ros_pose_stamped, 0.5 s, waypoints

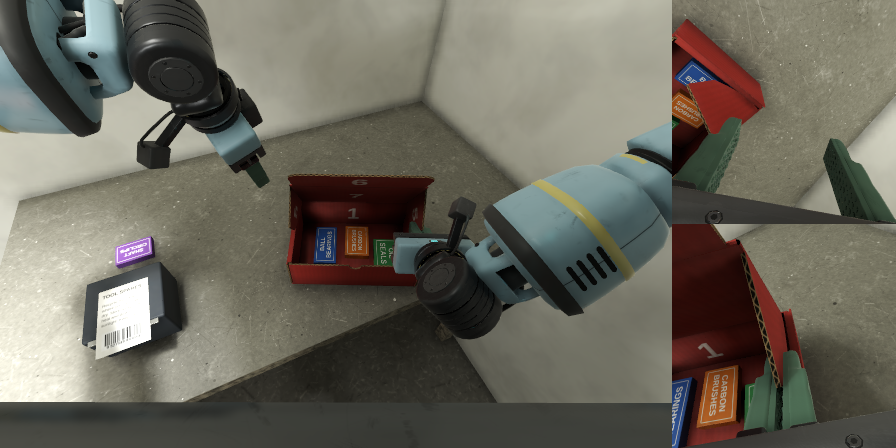R 497 -144 113, 86 -2 -51, -3 -100 -1, 2. L 534 137 238, 37 -4 -93, 76 58 27, 68. Base. Head 0 52. Camera 169 0 547, 62 0 -79, 0 -100 0
right_pose: {position: {x: 0.4969, y: -0.1438, z: 0.1129}, orientation: {x: 0.870, y: -0.014, z: 0.494, w: 0.004}}
right_gripper: {position: 0.0020}
left_pose: {position: {x: 0.5343, y: 0.1366, z: 0.2376}, orientation: {x: 0.451, y: 0.872, z: 0.066, w: 0.177}}
left_gripper: {position: 0.0682}
base: {forward: 0.0000, left: 0.0000, turn_left: 0.000}
head: {pan: 0.001, tilt: 0.907}

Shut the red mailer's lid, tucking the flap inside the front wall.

right_pose: {position: {x: 0.4978, y: -0.1443, z: 0.1110}, orientation: {x: 0.872, y: -0.015, z: 0.490, w: 0.003}}
right_gripper: {position: 0.0003}
left_pose: {position: {x: 0.5935, y: 0.0948, z: 0.2768}, orientation: {x: 0.663, y: 0.747, z: 0.035, w: 0.033}}
left_gripper: {position: 0.0872}
base: {forward: 0.0000, left: 0.0001, turn_left: 0.000}
head: {pan: 0.003, tilt: 0.905}
